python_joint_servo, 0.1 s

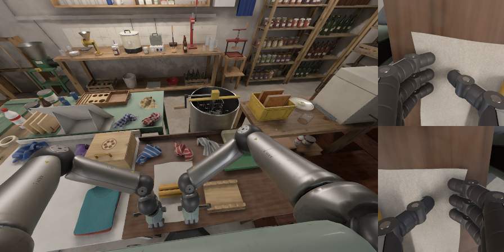R joints 68 7 -125 107 -59 -30 7, 258 -29 18, -3 0 -100, -100 -1 3, 18, tips 0 -18 144, 23 18 147, 0 18 147, -23 17 147. L joints 68 28 -126 116 -54 -35 -8, 260 137 19, -4 0 -100, 100 0 -4, 16, tips 0 18 145, 23 -16 147, 0 -16 147, -23 -16 147. Torso joints 889. Base. Camera 134 -8 816, 68 -8 -73, -11 -99 0
right.servo_j([1.184, 0.130, -2.180, 1.873, -1.037, -0.524, 0.126])
right.gripper.move(0.018)
right.move_thumb(0.000, -0.018, 0.144)
right.move_index(0.023, 0.018, 0.147)
right.move_middle(0.000, 0.018, 0.147)
right.move_ring(-0.023, 0.017, 0.147)
left.servo_j([1.179, 0.494, -2.197, 2.028, -0.944, -0.610, -0.139])
left.gripper.move(0.016)
left.move_thumb(0.000, 0.018, 0.145)
left.move_index(0.023, -0.016, 0.147)
left.move_middle(0.000, -0.016, 0.147)
left.move_ring(-0.023, -0.016, 0.147)
torso.move(0.889)
base.move(0.000, 0.000, 0.000)

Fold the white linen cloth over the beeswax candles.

right.servo_j([1.188, 0.126, -2.181, 1.883, -1.047, -0.542, 0.143])
right.gripper.move(0.048)
right.move_thumb(0.000, -0.038, 0.146)
right.move_index(0.023, 0.029, 0.147)
right.move_middle(0.000, 0.031, 0.147)
right.move_ring(-0.023, 0.030, 0.147)
left.servo_j([1.184, 0.500, -2.198, 2.048, -0.946, -0.634, -0.130])
left.gripper.move(0.039)
left.move_thumb(0.000, 0.032, 0.145)
left.move_index(0.023, -0.027, 0.147)
left.move_middle(0.000, -0.027, 0.147)
left.move_ring(-0.023, -0.027, 0.147)
